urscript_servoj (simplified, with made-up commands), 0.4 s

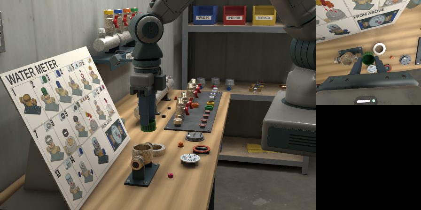R joints -48 34 -5 99 4 47 38, 434 367 110, 0 -1 -100, 7 -100 1, 38. Torso joints 510. Camera 54 1193 401, 38 -89 -27, -92 -39 -1
servoj([-0.8445, 0.5998, -0.0899, 1.7305, 0.0625, 0.8214, 0.6609])
rq_move(167)
set_torso([0.510])

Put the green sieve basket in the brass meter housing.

servoj([-0.9524, 0.6888, -0.0752, 1.5473, 0.0566, 0.9136, 0.7804])
rq_move(173)
